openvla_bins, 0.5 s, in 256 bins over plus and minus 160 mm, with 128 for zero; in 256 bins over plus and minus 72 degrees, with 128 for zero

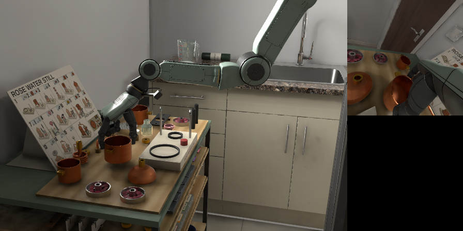R -186 89 1404, -2 95 33, -90 12 -42, 56, tips 19 5 149, 19 107 150, 8 52 77, -14 50 69. Base. Camera 1504, 1 -94 -33

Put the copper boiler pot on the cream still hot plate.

155 99 123 128 160 140 91 128 128 128 128 128 128 128 129 127 128 129 127 128 128 128
